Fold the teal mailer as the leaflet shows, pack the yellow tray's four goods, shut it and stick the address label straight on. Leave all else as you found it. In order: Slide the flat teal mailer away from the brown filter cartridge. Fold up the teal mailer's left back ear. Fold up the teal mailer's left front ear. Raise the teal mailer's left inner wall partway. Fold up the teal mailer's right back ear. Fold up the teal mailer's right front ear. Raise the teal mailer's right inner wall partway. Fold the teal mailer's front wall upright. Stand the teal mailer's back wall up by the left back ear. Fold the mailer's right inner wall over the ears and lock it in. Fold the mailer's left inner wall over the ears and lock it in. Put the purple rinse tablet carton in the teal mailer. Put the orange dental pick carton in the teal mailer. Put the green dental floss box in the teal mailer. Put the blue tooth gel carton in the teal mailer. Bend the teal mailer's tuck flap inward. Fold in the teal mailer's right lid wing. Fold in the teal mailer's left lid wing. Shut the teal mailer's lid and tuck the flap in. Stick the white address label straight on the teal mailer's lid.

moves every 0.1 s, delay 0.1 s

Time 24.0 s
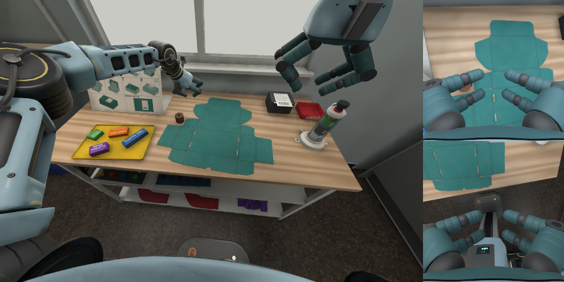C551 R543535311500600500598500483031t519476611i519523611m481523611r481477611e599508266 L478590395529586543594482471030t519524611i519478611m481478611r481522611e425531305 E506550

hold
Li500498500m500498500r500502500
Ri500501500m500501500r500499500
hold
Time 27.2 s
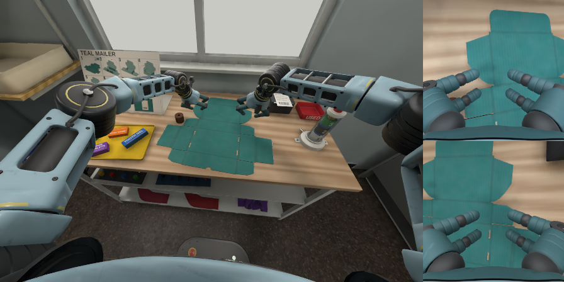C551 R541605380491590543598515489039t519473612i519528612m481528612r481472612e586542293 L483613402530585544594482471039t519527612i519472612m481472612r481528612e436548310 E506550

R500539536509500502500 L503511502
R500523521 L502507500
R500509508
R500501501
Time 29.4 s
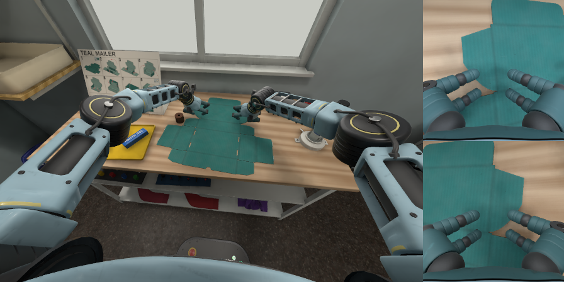C551 R541624392489585552598518491039t519473612i519528612m481528612r481472612e577555296 L484623403530585544594481471039t519527612i519472612m481472612r481528612e441556309 E506550

R497512498 L501512496
R498507498 L501507496
hold
hold
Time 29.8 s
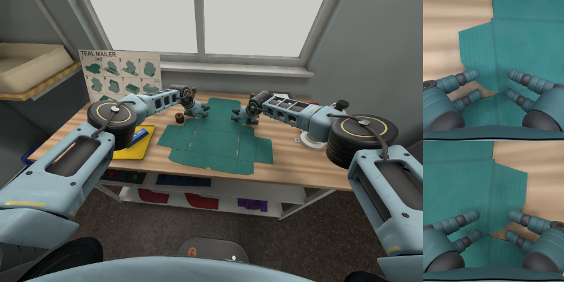C550 R540626393489585552598518491039t519473612i519528612m481526610r481472612e575556297 L484626404530584544594482470039t519527612i519472612m481474610r481528612e442558310 E506550

Lm500498502
Rm500503503
Lm500497503
R495503498 L504503496
R489501497m500504504 L509501493m500496504
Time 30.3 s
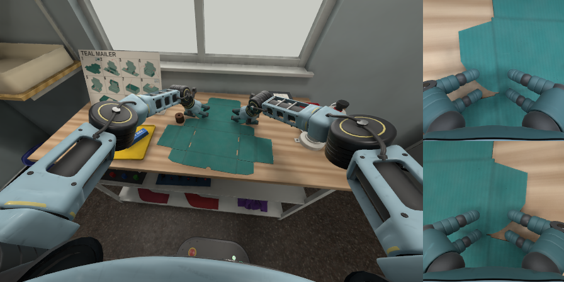C550 R540626393489585551598517491039t519473612i519528612m481526610r481472612e575556297 L484626404530585544594482470039t519527612i519472612m481474610r481528612e442558310 E506550

R487500494 L512500488
R489499490501499501500m500504504 L513500482500499500500
R495500484500498501500 L511500476500497500500m500497503
R501501479500497501500e520487494 L508501471500496499500
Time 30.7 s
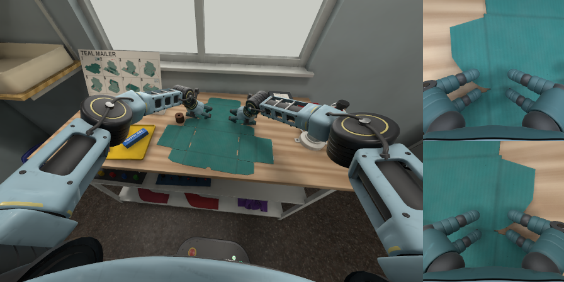C551 R537625390489585552598517492039t519473612i519528612m481528612r481472612e577554296 L488625399529585545594483472039t519527612i519472612m481472612r481528612e439552310 E506550

R504501475500497501500m500503502e523488493 L507501468500496499500e481477497
R506501474500496500500e524489492 L506502466499496499500m500499501e482483497
R506502474500496500500e523492491 L506502466499496499500e485487498
R506502475500496501500 L506502467499496499500e485488496
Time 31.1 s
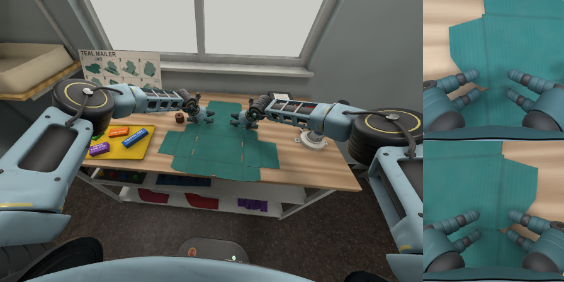C551 R538625382487585551598517497039t519473612i519528612m481528613r481472612e585550294 L490625388527585546596483476039t519527612i519472612m481471613r481528612e432544309 E506550

R506502474500496501500 L505502467500496499500e487490497
R506502474499496501500m500502501 L506502467500496499500m500500501e487494497
R507496479 L503496474m500501500e486497497
R509486488 L498486486499498499500e483499496
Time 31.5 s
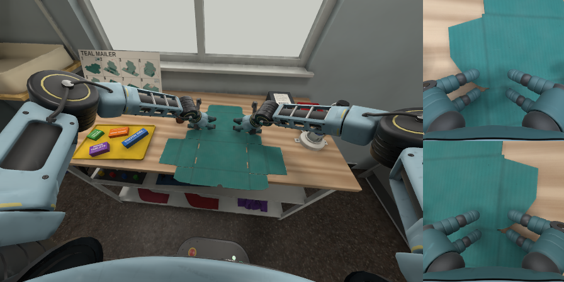C551 R540625374484585551598518501039t519473612i519528612m481528613r481472612e592547290 L491625378525585547596483480039t519527612i519472612m481471613r481528612e427540308 E506550

R506482489496500499500m500502500 L491481494496499500500e481504496
R497485481491501497500m500499499 L484483493491500501500m500501499e480505495
R489494469485501496500 L479491488486500501500
R483502461481502495500 L476498484483500501500
